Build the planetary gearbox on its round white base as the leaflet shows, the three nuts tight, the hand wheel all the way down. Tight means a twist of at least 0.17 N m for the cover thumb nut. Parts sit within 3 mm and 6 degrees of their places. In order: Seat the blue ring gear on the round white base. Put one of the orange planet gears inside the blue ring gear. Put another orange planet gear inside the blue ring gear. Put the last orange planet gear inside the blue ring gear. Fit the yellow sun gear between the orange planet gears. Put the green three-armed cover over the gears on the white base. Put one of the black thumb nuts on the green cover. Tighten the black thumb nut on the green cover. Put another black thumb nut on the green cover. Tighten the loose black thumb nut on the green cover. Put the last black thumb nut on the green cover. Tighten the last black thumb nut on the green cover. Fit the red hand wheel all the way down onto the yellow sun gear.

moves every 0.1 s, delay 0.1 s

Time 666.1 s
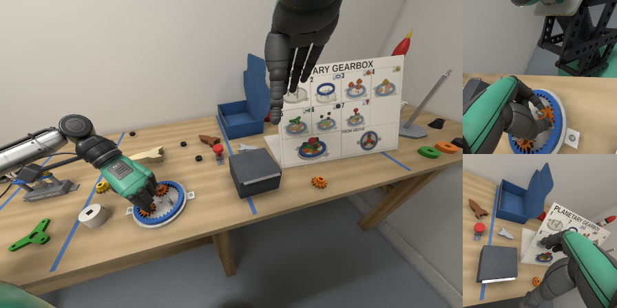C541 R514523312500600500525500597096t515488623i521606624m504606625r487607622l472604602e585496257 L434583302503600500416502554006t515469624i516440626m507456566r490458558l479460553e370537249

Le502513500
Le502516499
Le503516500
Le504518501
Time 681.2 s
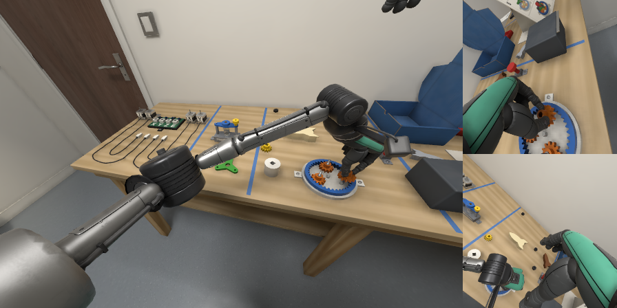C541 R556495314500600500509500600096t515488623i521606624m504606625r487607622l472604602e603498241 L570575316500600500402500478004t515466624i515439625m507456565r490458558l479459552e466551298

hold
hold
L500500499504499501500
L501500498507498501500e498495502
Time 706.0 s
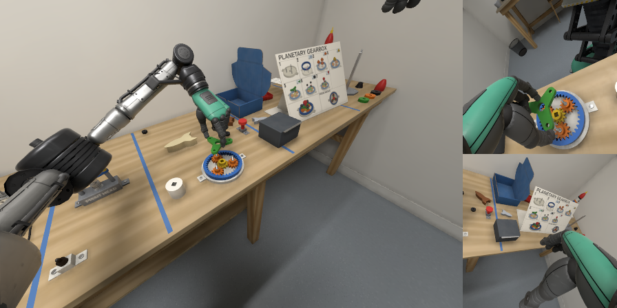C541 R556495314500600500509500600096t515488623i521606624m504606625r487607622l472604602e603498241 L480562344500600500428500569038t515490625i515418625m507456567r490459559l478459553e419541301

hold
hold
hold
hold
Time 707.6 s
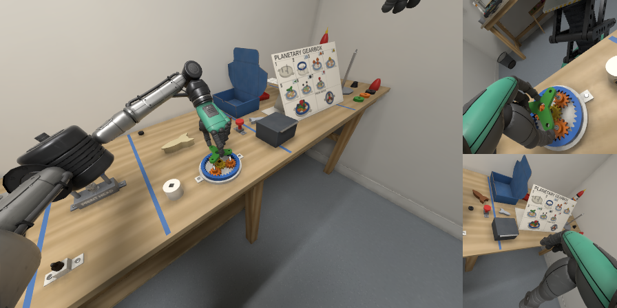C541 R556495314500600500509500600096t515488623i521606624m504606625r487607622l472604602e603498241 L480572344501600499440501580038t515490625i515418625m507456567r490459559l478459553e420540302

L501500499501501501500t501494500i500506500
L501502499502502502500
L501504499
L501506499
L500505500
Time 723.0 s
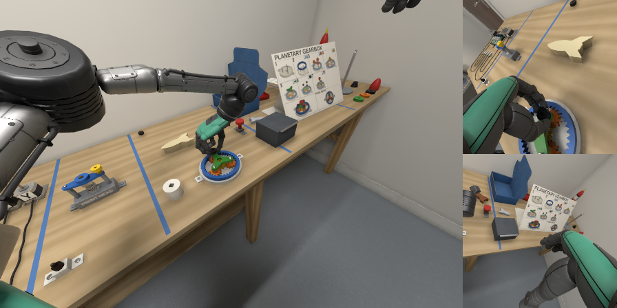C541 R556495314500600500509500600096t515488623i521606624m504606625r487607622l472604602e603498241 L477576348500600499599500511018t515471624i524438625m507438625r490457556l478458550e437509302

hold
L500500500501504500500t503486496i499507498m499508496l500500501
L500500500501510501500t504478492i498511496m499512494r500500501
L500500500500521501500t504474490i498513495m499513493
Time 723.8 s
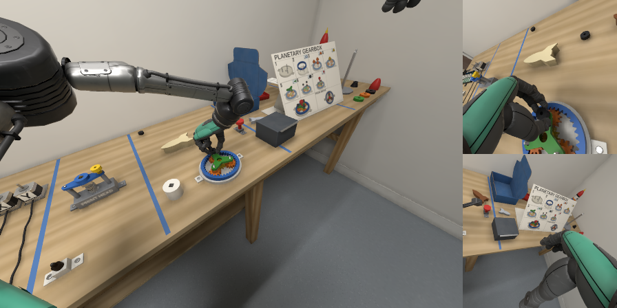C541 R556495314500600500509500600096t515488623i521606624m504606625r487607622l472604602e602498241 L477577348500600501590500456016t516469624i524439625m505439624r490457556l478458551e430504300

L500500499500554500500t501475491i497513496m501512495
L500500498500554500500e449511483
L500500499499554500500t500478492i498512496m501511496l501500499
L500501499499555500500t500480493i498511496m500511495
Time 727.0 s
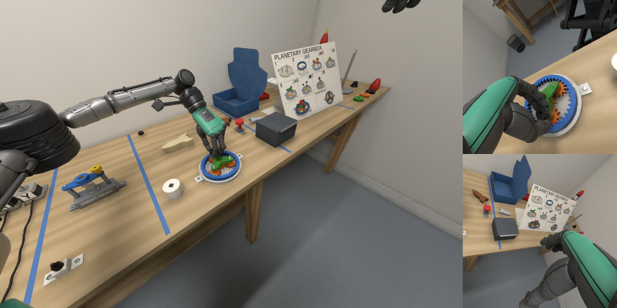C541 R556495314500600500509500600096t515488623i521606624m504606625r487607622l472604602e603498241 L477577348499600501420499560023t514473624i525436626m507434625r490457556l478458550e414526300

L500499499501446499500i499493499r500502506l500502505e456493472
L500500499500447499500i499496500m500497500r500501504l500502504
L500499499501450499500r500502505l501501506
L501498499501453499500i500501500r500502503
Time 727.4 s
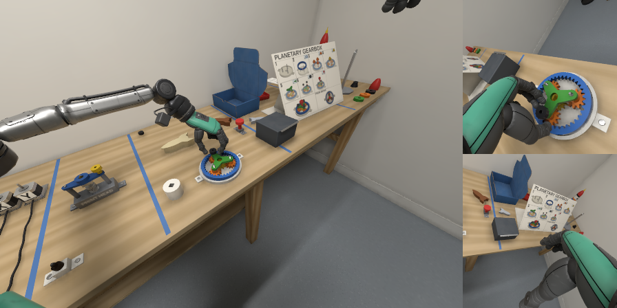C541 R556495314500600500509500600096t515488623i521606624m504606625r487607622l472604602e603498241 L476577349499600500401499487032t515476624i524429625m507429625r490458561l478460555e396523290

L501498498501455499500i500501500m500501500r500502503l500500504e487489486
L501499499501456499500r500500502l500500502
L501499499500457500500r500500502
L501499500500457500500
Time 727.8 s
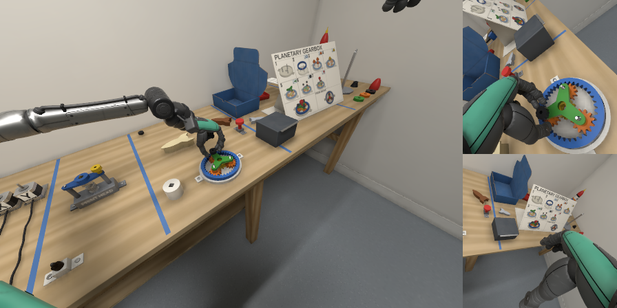C541 R556495314500600500509500600096t515488623i521606624m504606625r487607622l472604602e603498241 L477577348500600500429500429032t515476624i524430625m507430625r490460565l479461559e390520283

L501499500501455500500
L501500500501451500500
L500499501500447500500e532487523
L500499501500445500500
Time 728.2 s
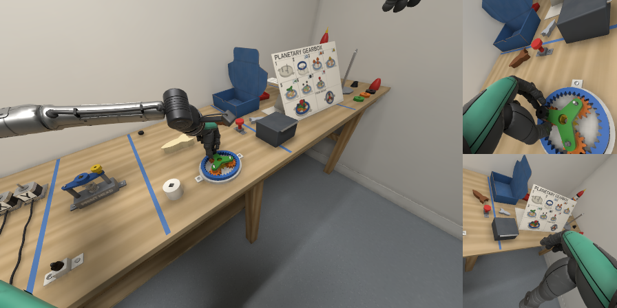C541 R556495314500600500509500600096t515488623i521606624m504606625r487607622l472604602e603498241 L477577348500600500490500401032t515476624i524430625m507430625r491460566l479461559e395517287

L500499501501445501500e547488526
L501500501500445501500
L501499501500445501500
L500501500499445501500e546501517
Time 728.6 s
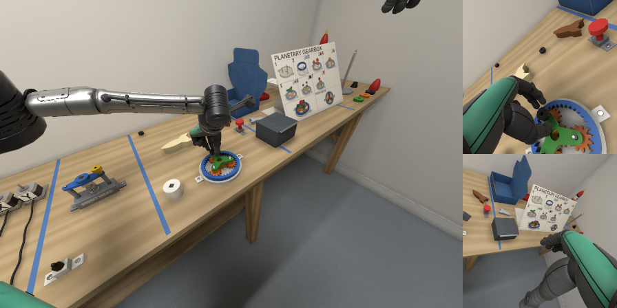C541 R556496314500600500509500600096t515488623i521606624m504606625r487607622l472604602e603498241 L477577349501600501564500423032t515476624i524430625m507430625r491460566l479461559e412513297

L500501499499445501500e547495512
L500500500500445500500e546489507
L501498500500454500500e536494504
L501498499500474500500
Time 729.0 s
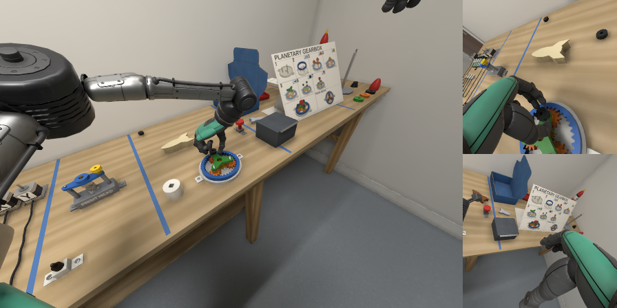C541 R556495314500600500509500600096t515488623i521606624m504606625r487607622l472604602e602498241 L477577349500600501600500491032t515476624i524430625m507430625r491460566l479461559e431511302

hold
hold
hold
L500500500500501500500t500496500i500504500m500504500
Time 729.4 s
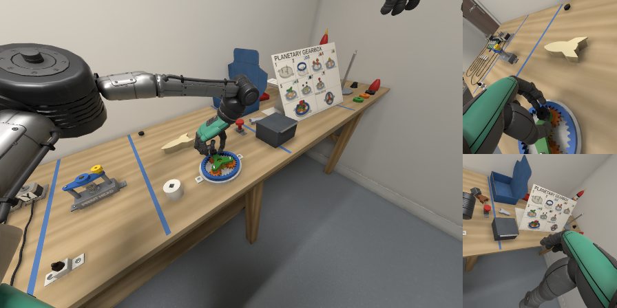C541 R556496314500600500509500600096t515488623i521606624m504606625r487607622l472604602e603498241 L477577348500600501600500505032t515476624i524430625m507430625r491460566l479461559e436511303

L500500500500502500500t500495500i500505500m500505500
L499500500500504500500m500505500
L499499500500505500500t500496500i500505500m500505500
L500499500500508500500t500496500i500505500m500504500
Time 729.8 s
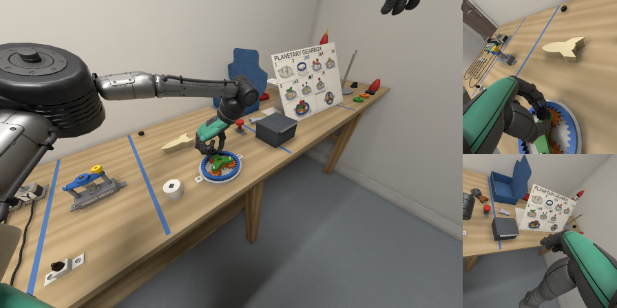C541 R556496314500600500509500600096t515488623i521606624m504606625r487607622l472604602e603498241 L477577349500600501600500501022t515472624i524435625m506435625r491460566l479461559e435511303

L500500499500512500500t500501500i500502500m500501500
L500500499500523500500t500492498i499503499m500504498r500500499e488491496
L500500500499535500500t501483494i499507497m499508496r500500497l500500497
L500499500499547500500t501480493i499508497m499509496
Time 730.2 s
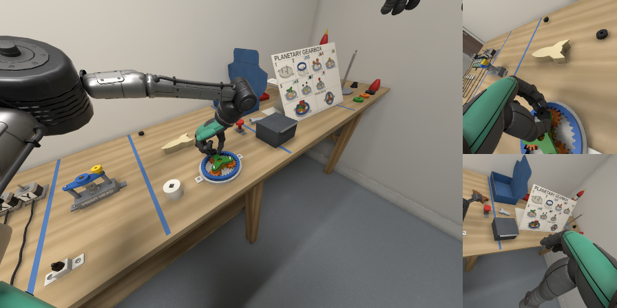C541 R556496314500600500509500600096t515488623i521606624m504606625r487607622l472604602e603498241 L477577348500600500597500475019t516471624i523437625m506437625r491460565l479461559e432509302

L500499499500554500500t501480493i499508497r500500497l501500497e461490486
L500499499500558500500t501481494r500500497l501499498
L499500499500559500500t501479493i498510497m500510496l501499498
L499500499499558500500t501477491i498511496m500511495r499500497l500500498e450509477
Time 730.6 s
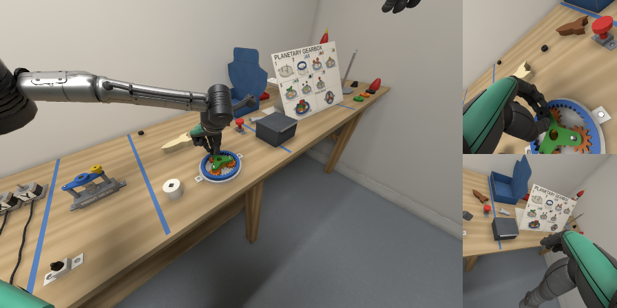C541 R556495314500600500509500600096t515488623i521606624m504606625r487607622l472604602e603498241 L477577348500600500550500413017t516469624i524437625m505437625r491460561l479460555e416505296

L499500499499557500500t502475490i498512496m500512495l500500498
L499500499500554500500r500499497l500500498
L499500499500551499500t501476491l500499498e470514480
L499500499499547499500
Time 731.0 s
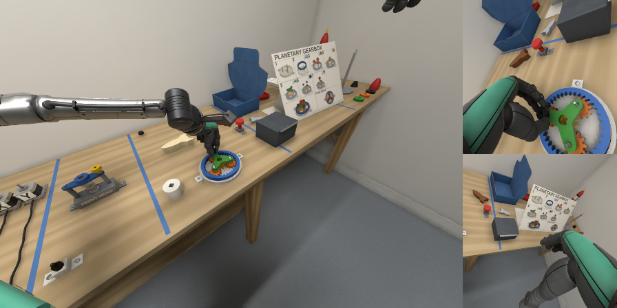C541 R556495314500600500509500600096t515488623i521606624m504606625r487607622l472604602e603498241 L477577348499600501471500404016t516468623i523437625m506437625r490460558l479460553e397511287

L499500500499544500500r499499499l500499499
L499500500499542500500
Re500500500 L499500500499541500500e498522504
L499501501499541500500r500499499l500499499e503529509
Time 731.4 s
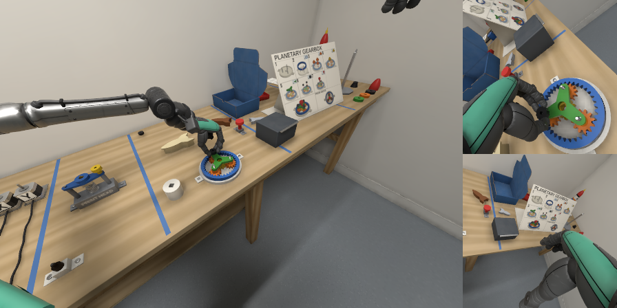C541 R556496314500600500509500600096t515488623i521606624m504606625r487607622l472604602e603498241 L477577348499600500419499441016t515468624i523437625m506437625r490459557l478459552e391516283

L499501501499543500500e510529514
L499501501499549500500
L499501501499555500500
L499501501499559501500
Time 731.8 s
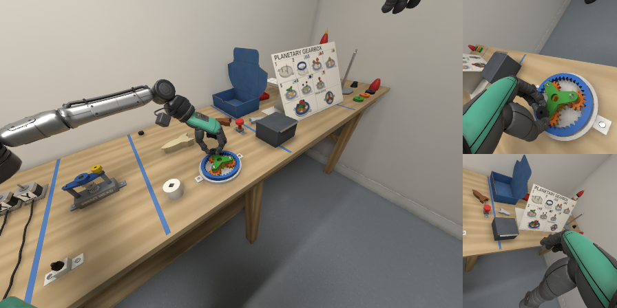C541 R556495314500600500509500600096t515488623i521606624m504606625r487607622l472604602e603498241 L476577349500600500400500504016t515468624i524437625m506437625r490458556l478458551e395526289

L500501501500559501500e551503530
L500501500499559501500
L500500500499555501500e556495521
L500500500499536502500
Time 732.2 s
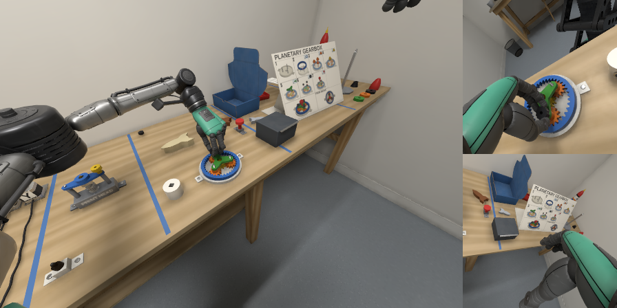C541 R556495314500600500509500600096t515488623i521606624m504606625r487607622l472604602e603498241 L477577348501600500437500578016t515468624i523438625m506437625r490458556l478458551e415528301

L499499500500514502500
hold
Lt500479492i498511496m500510495r500499499
Lt500484495i499508498m500508497
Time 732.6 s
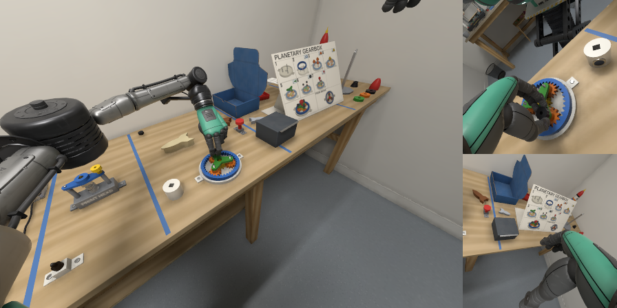C541 R556495314500600500509500600096t515488623i521606624m504606625r487607622l472604602e603498241 L477577349500600500455500589016t515468624i523438625m506437625r490458556l478458551e424527304

L500500500501497501500t500494498i500503499m500503499r499500500
L500500500501492500500t501500500i500499500m500500501r500501501
L499500500500481500500t501501500i500499500m500499500
L499500500500468500500t501501500i500498500m500499500
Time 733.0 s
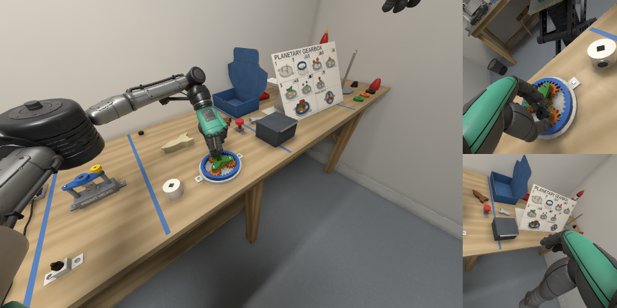C541 R556495314500600500509500600096t515488623i521606624m504606625r487607622l472604602e602498241 L477577349500600501448499585019t514470624i524436625m506436626r490458556l478458551e423527303

L499500500501456500500t501502500i500498500m500498499e456498482
L499500499501449499500t501505500i500495500m500496499r500500501l500501501
L500499499501445499500t500505500i499494500m500496499r500501504l501503503e452496473
L500500499501445499500i500496500m500497500l500501503
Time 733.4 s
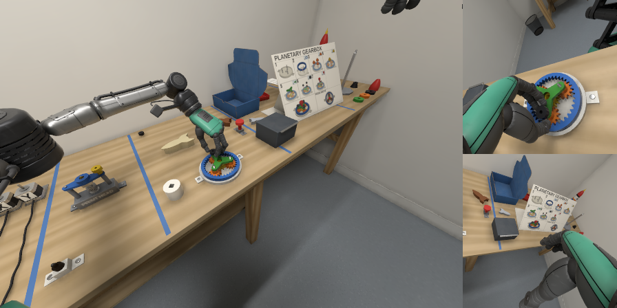C541 R556496314500600500509500600096t515488623i521606624m504606625r487607622l472604602e603498241 L476577349499600500407499536027t515474624i524432625m506432625r490458557l478458551e407527297

L501499499501448499500i500499500r500501507l501501505e466493474
L501498499501451499500l500501504
L501498498501453499500r500500504l500500503
L501499498501455499500r500500502l500500502e488489487
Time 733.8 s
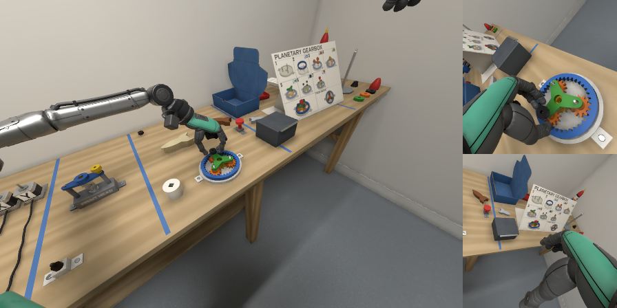C541 R556495314500600500509500600096t515488623i521606624m504606625r487607622l472604602e602498241 L476577348499600500407499462031t515476624i524430625m506430625r490460564l478461557e392524286

L501499499501456499500
L501499500501455499500r500500501
L501500500500454500500l501500501e509501509
L501499500500451500500
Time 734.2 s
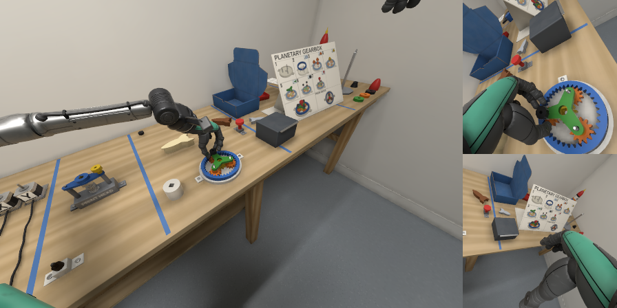C541 R556495314500600500509500600096t515488623i521606624m504606625r487607622l472604602e603498241 L477577348500600500449500414031t515476624i524430625m506430625r490460566l478460558e390521284

L501500501500447500500e529492523
L501499501501445501500l500501501
L501499501501445501500
L501500500500444501500e547489525
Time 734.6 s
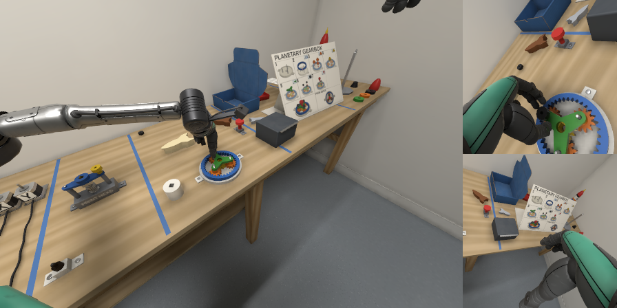C541 R556495314500600500509500600096t515488623i521606624m504606625r487607622l472604602e603498241 L477577348501600501523500403031t515476624i524430625m506430625r490460566l479461559e400519292

L500500500500444501500
L500499501500444501500e549494518
L500500500499445501500e548488512
L500499499499445501500e550480507
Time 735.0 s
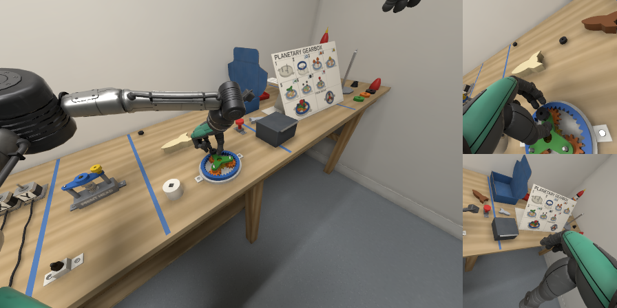C541 R556495314500600500509500600096t515488623i521606624m504606625r487607622l472604602e602498241 L477577348501600501586500449031t515476624i524430625m506430625r490460566l479461560e419516301

L500498499500446500500e545482503
L500498500501463500500e529490501
L500498501500484500500
hold
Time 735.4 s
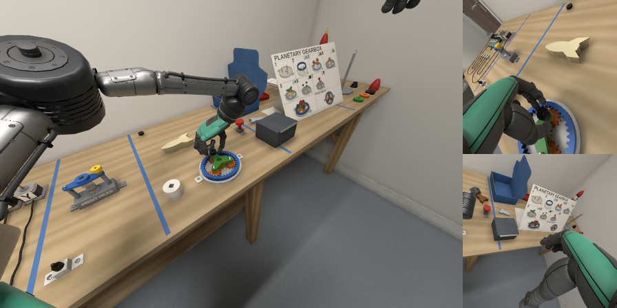C541 R556496314500600500509500600096t515488623i521606624m504606625r487607622l472604602e602497241 L477577348500600501600500510031t515476624i524430625m506430625r490460566l479461560e436509302

hold
L500500499500502500500i500501500
L500500499500503500500t500494500i500506500m501506500
L500500500500503500500t500499500i500502500m501501500
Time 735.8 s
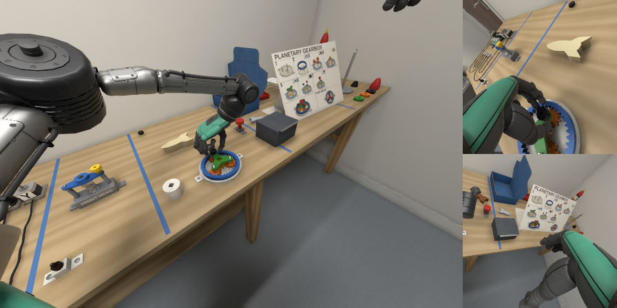C541 R556495314500600500509500600096t515488623i521606624m504606625r487607622l472604602e602498241 L477577348500600500600500509031t515476624i524431625m506430625r490460566l479461560e437509302

L500500500500505500500t500493499i500503499m500503499r500500499l500500499
L500500499500508500500t500500501i500501500m500501500r500501500l501500500
L500499499500512500500t500498501i500503501m500504501r500500501
L500499499500523500500t500503501r500500501
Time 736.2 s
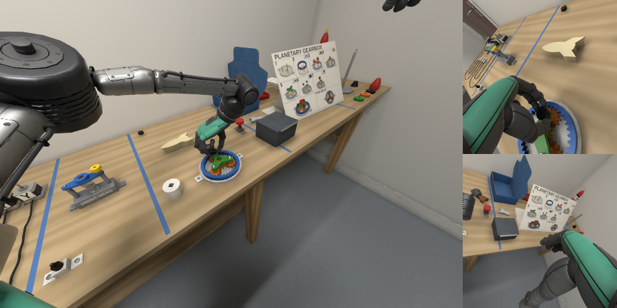C541 R556495314500600500509500600096t515488623i521606624m504606625r487607622l472604602e602498241 L477577348500600500600500500023t515472624i524434625m506434625r490460566l479461559e436509302

L499499500500535500500i500505500m500504500e481487493
L499500500500545500500t500491498i499504499m500503499r500500499l500500499
L500500499499550500500t502479494i499508497m499508496r500500497l500500498
L500500498499552500500t503471489i498512495m499511494l500500497
